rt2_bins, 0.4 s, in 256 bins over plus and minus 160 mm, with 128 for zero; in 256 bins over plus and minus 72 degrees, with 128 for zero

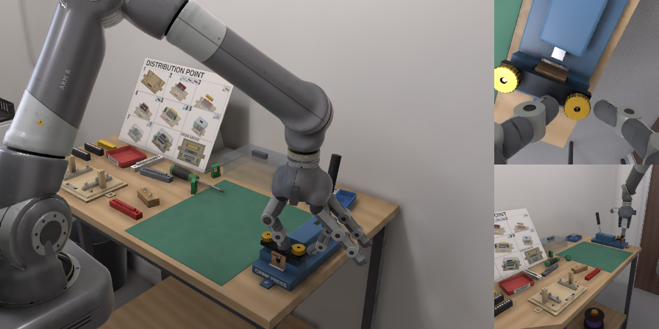R 483 -234 90, 0 0 -100, 40 -92 0, 34, tips 0 -30 176, 30 125 157, 0 27 178, -30 124 157. Camera -176 -710 637, 66 62 -42, 68 -73 0

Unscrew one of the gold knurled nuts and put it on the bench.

0 128 127 128 128 128 40 198 128 128 128 128 128 128 128 128 128 128 128 128
